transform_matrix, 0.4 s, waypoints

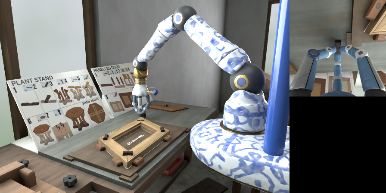R 580 -73 849, 0 0 -100, 49 87 1, 8, tips 0 -12 146, 11 7 146, -9 5 146. Base. Camera -140 848 1209, 59 -78 -23, -80 -60 -1
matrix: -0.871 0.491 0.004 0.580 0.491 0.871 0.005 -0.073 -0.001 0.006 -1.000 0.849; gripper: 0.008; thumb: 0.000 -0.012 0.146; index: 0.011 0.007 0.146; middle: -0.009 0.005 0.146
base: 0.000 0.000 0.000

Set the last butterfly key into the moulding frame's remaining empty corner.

matrix: -0.964 0.266 0.028 0.554 0.266 0.964 0.012 -0.033 -0.024 0.019 -1.000 0.892; gripper: 0.000; thumb: 0.000 -0.003 0.141; index: -0.001 -0.002 0.139; middle: 0.002 -0.001 0.139
